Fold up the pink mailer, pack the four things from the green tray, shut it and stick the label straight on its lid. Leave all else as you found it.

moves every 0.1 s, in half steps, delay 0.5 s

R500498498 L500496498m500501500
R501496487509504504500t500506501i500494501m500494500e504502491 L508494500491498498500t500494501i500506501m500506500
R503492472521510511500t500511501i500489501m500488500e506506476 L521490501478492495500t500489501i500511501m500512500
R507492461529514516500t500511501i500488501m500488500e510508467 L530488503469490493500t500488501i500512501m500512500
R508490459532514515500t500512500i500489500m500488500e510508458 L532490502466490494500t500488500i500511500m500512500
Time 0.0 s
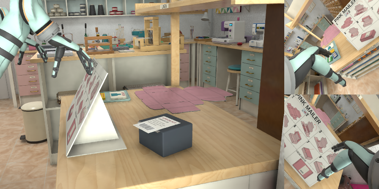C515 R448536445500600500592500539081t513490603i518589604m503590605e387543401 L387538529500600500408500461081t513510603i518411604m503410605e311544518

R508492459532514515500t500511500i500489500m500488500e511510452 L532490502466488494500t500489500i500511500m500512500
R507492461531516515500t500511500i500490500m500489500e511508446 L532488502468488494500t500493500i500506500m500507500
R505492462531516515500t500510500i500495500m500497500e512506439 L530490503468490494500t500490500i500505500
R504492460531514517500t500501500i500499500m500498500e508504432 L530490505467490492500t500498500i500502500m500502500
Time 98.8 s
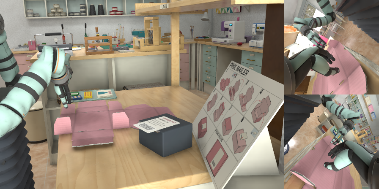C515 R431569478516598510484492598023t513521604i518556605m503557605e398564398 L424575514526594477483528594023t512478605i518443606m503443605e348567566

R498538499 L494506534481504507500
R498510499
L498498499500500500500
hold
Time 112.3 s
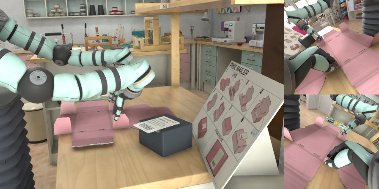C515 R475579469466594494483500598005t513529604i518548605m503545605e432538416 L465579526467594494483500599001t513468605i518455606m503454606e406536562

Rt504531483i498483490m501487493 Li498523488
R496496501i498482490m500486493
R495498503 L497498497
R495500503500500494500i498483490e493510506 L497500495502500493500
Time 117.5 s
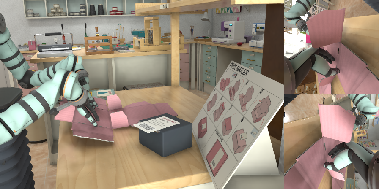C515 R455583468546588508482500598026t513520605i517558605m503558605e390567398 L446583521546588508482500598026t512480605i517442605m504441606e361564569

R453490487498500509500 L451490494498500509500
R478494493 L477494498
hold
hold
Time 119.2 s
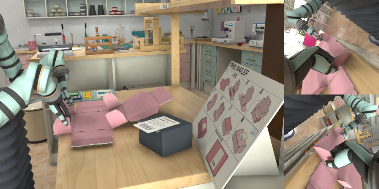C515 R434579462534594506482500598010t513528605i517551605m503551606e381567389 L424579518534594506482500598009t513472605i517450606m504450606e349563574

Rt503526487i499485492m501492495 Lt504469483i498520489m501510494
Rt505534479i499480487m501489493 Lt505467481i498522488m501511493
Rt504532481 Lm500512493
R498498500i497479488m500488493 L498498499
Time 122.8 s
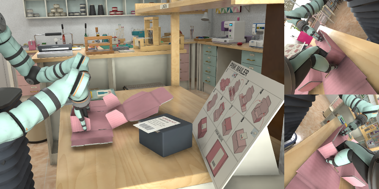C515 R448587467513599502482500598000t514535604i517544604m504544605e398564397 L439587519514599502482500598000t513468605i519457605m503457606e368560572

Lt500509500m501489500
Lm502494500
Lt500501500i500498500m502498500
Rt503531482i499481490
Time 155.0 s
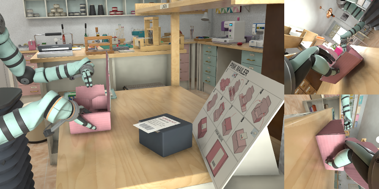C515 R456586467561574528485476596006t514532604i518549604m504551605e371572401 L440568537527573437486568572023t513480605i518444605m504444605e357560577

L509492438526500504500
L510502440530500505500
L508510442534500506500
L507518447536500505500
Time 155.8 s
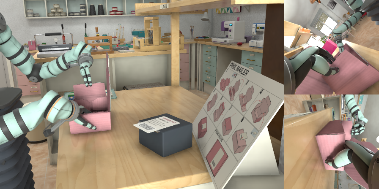C515 R456586467561574528485476596006t514532604i518549604m504551605e371572401 L444561513521591464483540590021t513477604i518444605m504444605e370558575

Lt502497499
L498498500t502497500
Rt501513496i499496499 L500492502498500500500t502501500i500497500m500497500
L509464510485502498500t502508500i500491500m500491500
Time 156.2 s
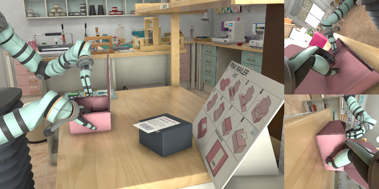C515 R456586467561574528485476596006t514531604i518549604m504550605e371572401 L446568504517598488481515597022t512479605i518444605m504444605e381554572

L516436525470504495500t502516500i500486500m500486500
L508432548464504497500t501516499e481496523
R498502500 L496442567465502498500t500513499
L488458583467502500500t499508499
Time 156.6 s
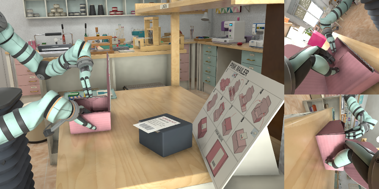C515 R456586467561574528485476596006t514531604i518549604m504550605e371572401 L446568504517598489481514597021t512477604i518444605m504444605e382554571

L484474593469502499500t499501500
L483492597471502499500t499497501e452502524
L484506595471504501500t499495501e458506514
L485524588469504501500
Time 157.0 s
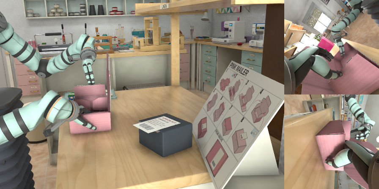C515 R456586467561574528485476596006t515532604i517549604m504551605e371572401 L448556511518593468484535592050t514493604i518431605m504430605e380552575

L487542581471504501500
L490562566474506502500
L491572548476508504500
L496546526486506501500
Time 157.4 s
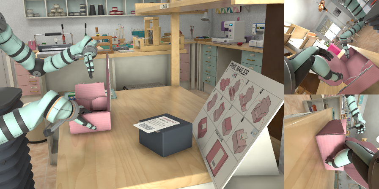C515 R456586467561574528485476596006t515532604i517549604m504551605e371572401 L444552531518583447486555582053t513495604i518430605m504429605e370552582

L498514507
hold
L498498499
L500502498
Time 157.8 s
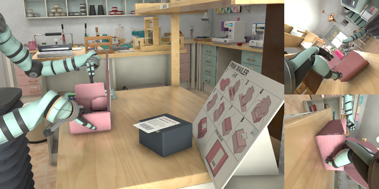C515 R456586467561574528485476596006t514532604i517549604m504551605e371572401 L442563547515570430488572569050t513492605i518430605m504429605e364553583

L502520485
L505536470
L504536460
L505528453
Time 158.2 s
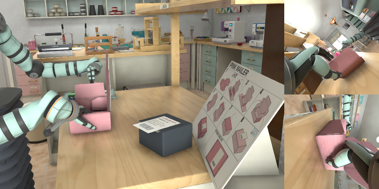C515 R456586467561574528485476596006t514532604i517549604m504551605e371572401 L441566548513567427489574566050t513492605i518430605m504429605e366554582

L508520449
L509512444
L508504440502498500500
L506498441504496499500
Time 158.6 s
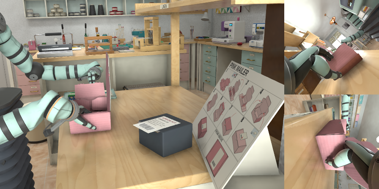C515 R456586467561574528485476596006t514532604i517549604m504551605e371572401 L442572544513567427489574566050t513492605i518430605m504429605e366556579

L505492447511494495500
L505488453519490493500
L502488458525488492500i500499501
L500492465529490491500
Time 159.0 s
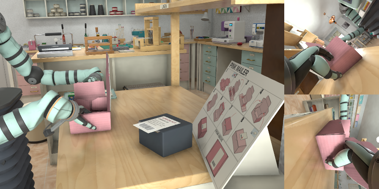C515 R456586467561574528485476596006t515532604i517549604m504551605e371572401 L445577533513567427489574566050t513492605i518430605m504429605e368560572

L501496469531490490500
L502500475533490490500e493508489
L500504482533492492500
L498506484533494492500i501501500
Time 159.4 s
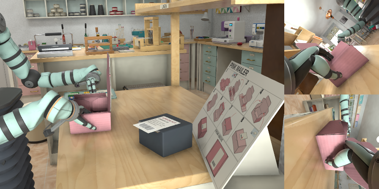C515 R456586467561574528485476596006t515531604i517549604m504551605e371572401 L446575522520574435487567573050t513492605i518430605m504430605e366563568

L499506486533494492500
L498506490532496494500
L499504494520498497500
hold
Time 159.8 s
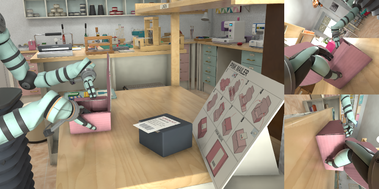C515 R456586467561574528485476596006t515532604i517549604m504551605e371572401 L447576516529585457485549586051t513492605i517429606m504429605e364564566

hold
Li500501499
Lt500498500i500499500m500503500
L501506498506500500500t500496500m500505500
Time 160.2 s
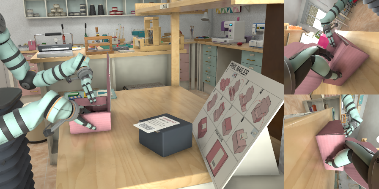C515 R456586467561574528485476596006t515532604i517549604m504551605e371572401 L447578515535591479484528595050t513492605i518429606m504429605e364564566

Rt500513495i500496499m500491495 L503514497511502501500t500496500m500505500
L504518499513502501500t500501500m500502500
L500518502513500501500t500493500i499505500
L499516502513500501500m500501500
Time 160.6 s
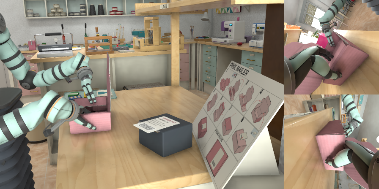C515 R456586467561574528485476596006t515532604i517549604m504551605e371572401 L447578515535592480484527595050t513492605i518429605m504429605e364564566

L497514503511500501500
L497512503507500502500t501494499i500505499m500504499e500502494
L499510504504500501500m500505499
L499508504t501495499i501505499
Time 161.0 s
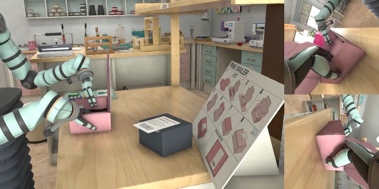C515 R456586467561574528485476596006t515532604i517549604m504551605e371572401 L448581515534593487484520597047t513491605i518428606m504433605e366564566

L497506505t500494499i500505500m500504500
L498504507t500493499i500505500m500504500
L498502507496500501500t500493499i500505500m500505500
L498500507492500500500t501493499i500506499m500506499
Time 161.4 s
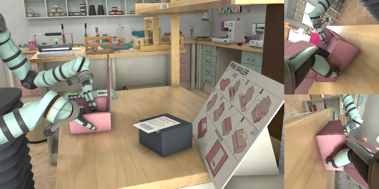C515 R456586467561574528485476596006t515532604i517549604m504551605e371572401 L448585516533594493484513598038t513485604i517433605m504435605e366564565

L498500507489500497500t501493499i500507499m500506499
L498498509485500498500t501492499i500507499m500506499
L498498509483500498500t501491498i500507499m500507498
L498498507485500498500t501491498i500508499m500508498
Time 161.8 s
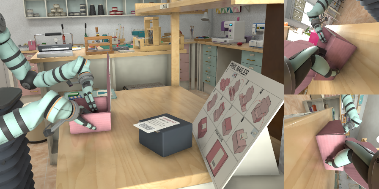C515 R456586467561574528485476596006t515532604i517549604m504551605e371572401 L447586517533594493484513598029t513480604i517437605m504439605e365564565

L498498507485500498500t501490497i500509498m500509497
L500498506485500498500t501490497i500511497m500510497
L500498506485498498500t501489497m500511496
L499496504484498496500t502488497i499512497
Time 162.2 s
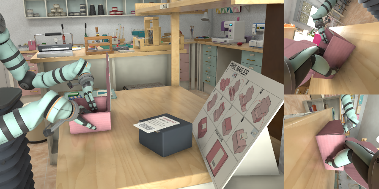C515 R456586467561574528485476596006t514532604i517549604m504551605e371572401 L447586518534593483485523596021t513475603i518441605m504442605e363565566

L499496504484500496500i499513497m500512496
Lt502486496
hold
Lt503485495i499514496m501513495
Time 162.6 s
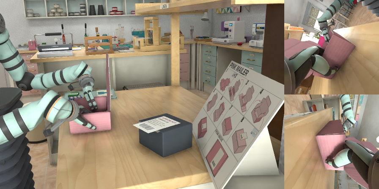C515 R456586467561574528485476596006t514532604i517549605m504551605e371572402 L447586519535589473485534593019t512473603i518441605m504441605e361566565

Lt503484494i499515495m501514494
L499496502498500500500
L497496505494500500500t503482494i499516495m500515494
L497496505491498498500
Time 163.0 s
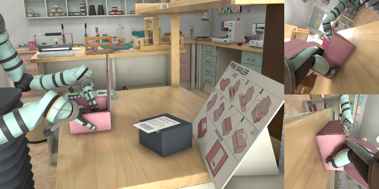C515 R456586467561574528485476596006t514532604i517549605m504551605e371572402 L447586519537586466486542590019t512473603i518442605m503441606e359566564

L499496504491498498500t503481493i499515495m500513494
L499496504489500499500
L499496504489500499500t504480491i499515494m500513494
L499496504489500499500t504479491
Lt505477490
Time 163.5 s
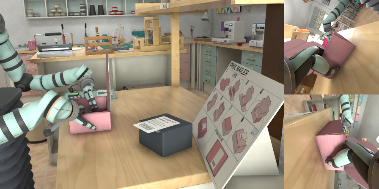C515 R456586467561574528485476596006t514532604i517549605m504551605e371572402 L447586519537586464486543589015t512472603i518444605m504443605e359566564

hold
L499496502495502497500t505476489i500515494m500513493
hold
hold
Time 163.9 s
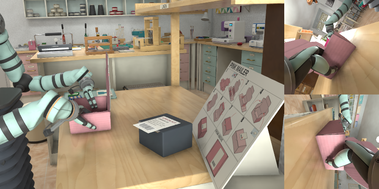C515 R456586467561574528485476596006t514532604i517550605m504551605e371572402 L447586520538583460485548586014t512472603i517446604m504445605e358567563

L500496500506500500500t505479491i499513495m501510495
L499496496519500503500t504486495i499508497m501508496e510496506
L500496494526502504500t503493498i500504499m501506497
L500498492528502503500t502498500i500501500m500504498
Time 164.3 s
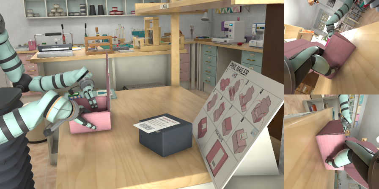C515 R456586467561574528485476596006t514532604i518550605m504551605e371572402 L447586520538583459486549586014t512472603i517446604m503445605e358567563

L500498490528502503500t501502501i500497501m500502499
L500498490526500504500m500501500
L498498492515500502500t501502500
L499498496t501499500i500501500m500502501
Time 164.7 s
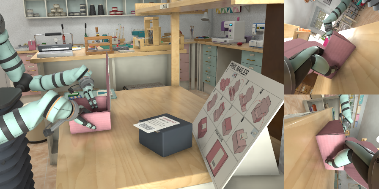C515 R456586467561574528485476596006t514532604i517550605m504551605e371572402 L447586520537587466484542590013t512471603i517446604m504445605e359566564

Lt500497500i500501500m500501501
L500498498500500500500
hold
L498498500t501495499i500502500m500503499
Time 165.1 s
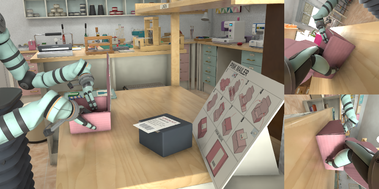C515 R456586467561574528485476596006t514532604i517550605m504551605e371572402 L447586519534593485484521596017t513475604i517444604m504446604e363564567

L499498502t501490497i500505499m500504498
L499498504496500499500t502485495i500508498m500506498
L498498507491500498500t502483494i500510497m500508497
L497498505489500499500t502481493i500512496m500510496
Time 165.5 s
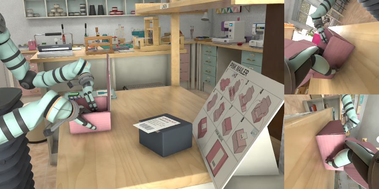C515 R456586467561574528485476596006t514532604i517550605m504551605e371572402 L447586518534593487484519597018t513476604i517445605m504446605e364564567

L499498502487500497500t503479492i499515495m500512495
L500496502487498497500t503477490i499516494m500513495
L499496502485500498500t504475488i499516493m501513494
L498498500483500498500t504476487
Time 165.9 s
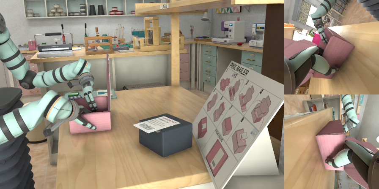C515 R456586467561574528485476596006t514532604i517550605m504551605e371572402 L447586519534593486485521597015t513473604i517446605m504446605e363564567

L498496500483500498500t504478489i500510496m501508496
L499494502485500498500t503484493i500505498m500506497
L499494502489500497500t504480491i500507497
Lt505477489i500509496m499507496
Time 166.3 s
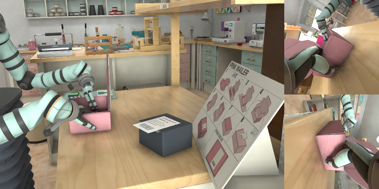C515 R456586467561574528485476596006t514532604i517549605m504551605e371572401 L447586520536591477485530594005t512469603i517452603m503450604e361565566

L496494501494502500500t505474487i500511496m500508496
hold
L498496500496502499500t505476489i499509497
L498500499506500492500t505480491i499506498m500506496e493506489
